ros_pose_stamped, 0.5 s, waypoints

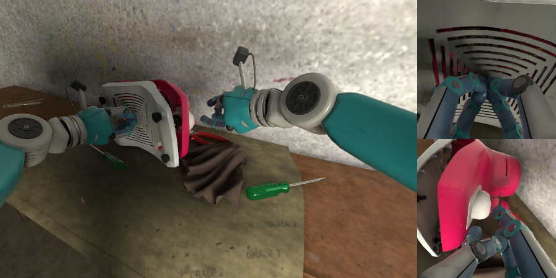R 519 210 151, 35 87 -34, 57 -49 -66, 0, tips 0 21 112, 18 0 130, 0 25 130, -18 0 130. L 489 418 101, 97 -10 -21, 12 -53 84, 0, tips 0 7 121, 7 0 121, 0 -6 121, -7 0 122. Head 26 31. Camera 157 39 326, 77 37 -52, 44 -90 0
right_pose: {position: {x: 0.5188, y: 0.2103, z: 0.1509}, orientation: {x: -0.801, y: -0.165, z: -0.318, w: 0.479}}
right_gripper: {position: 0.0000}
right_thumb: {thumb_x: 0.0000, thumb_y: 0.0206, thumb_z: 0.1120}
right_index: {index_x: 0.0179, index_y: 0.0000, index_z: 0.1304}
right_middle: {middle_x: 0.0000, middle_y: 0.0246, middle_z: 0.1304}
right_ring: {ring_x: -0.0177, ring_y: 0.0000, ring_z: 0.1303}
left_pose: {position: {x: 0.4894, y: 0.4178, z: 0.1014}, orientation: {x: 0.696, y: 0.345, z: 0.531, w: 0.338}}
left_gripper: {position: 0.0003}
left_thumb: {thumb_x: 0.0000, thumb_y: 0.0072, thumb_z: 0.1208}
left_index: {index_x: 0.0070, index_y: 0.0000, index_z: 0.1210}
left_middle: {middle_x: 0.0000, middle_y: -0.0064, middle_z: 0.1213}
left_ring: {ring_x: -0.0067, ring_y: 0.0000, ring_z: 0.1216}
head: {pan: 0.454, tilt: 0.550}

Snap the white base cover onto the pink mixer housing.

right_pose: {position: {x: 0.5191, y: 0.2106, z: 0.1506}, orientation: {x: -0.801, y: -0.165, z: -0.319, w: 0.478}}
right_thumb: {thumb_x: 0.0000, thumb_y: 0.0221, thumb_z: 0.1109}
right_index: {index_x: 0.0182, index_y: 0.0000, index_z: 0.1301}
right_middle: {middle_x: 0.0000, middle_y: 0.0213, middle_z: 0.1297}
right_ring: {ring_x: -0.0178, ring_y: 0.0000, ring_z: 0.1303}
left_pose: {position: {x: 0.4772, y: 0.4729, z: 0.1263}, orientation: {x: 0.712, y: 0.315, z: 0.504, w: 0.374}}
left_gripper: {position: 0.0372}
left_thumb: {thumb_x: 0.0000, thumb_y: 0.0251, thumb_z: 0.1230}
left_index: {index_x: 0.0265, index_y: 0.0000, index_z: 0.1235}
left_middle: {middle_x: 0.0000, middle_y: -0.0250, middle_z: 0.1228}
left_ring: {ring_x: -0.0246, ring_y: 0.0000, ring_z: 0.1231}
